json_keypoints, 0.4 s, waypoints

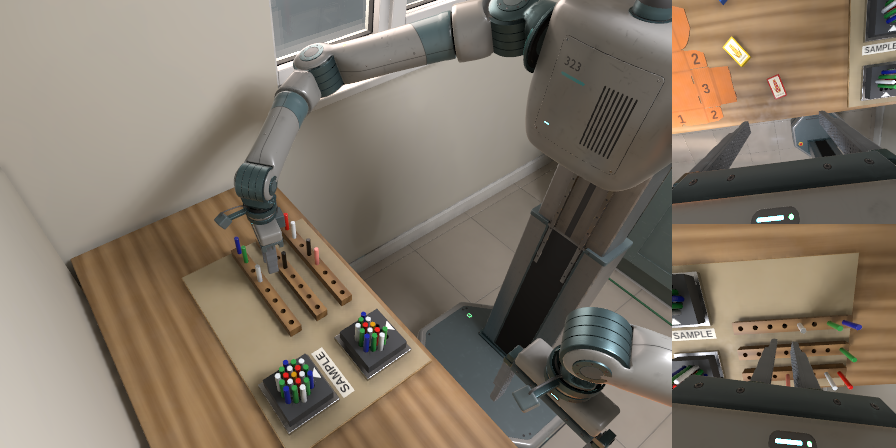R 654 -332 138, -1 0 -100, -21 -98 0, 26. L 529 294 272, 0 0 -100, 0 -100 0, 128. Base. Camera 944 355 1049, -39 -56 -73, -82 58 -1
{"right": {"points": [655.2, -332.1, 258.0, 658.5, -309.8, 137.9, 648.9, -354.5, 138.1]}, "left": {"points": [529.3, 294.2, 392.0, 529.2, 220.0, 272.1, 529.1, 368.0, 271.9]}, "base": [0.0, 0.0, 0.000]}

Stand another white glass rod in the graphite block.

{"right": {"points": [672.7, -373.9, 228.5, 676.5, -352.3, 108.3, 666.8, -397.0, 108.7]}, "left": {"points": [529.3, 294.0, 392.0, 529.1, 219.9, 272.1, 529.1, 367.9, 271.9]}, "base": [-0.1, 0.0, 0.000]}
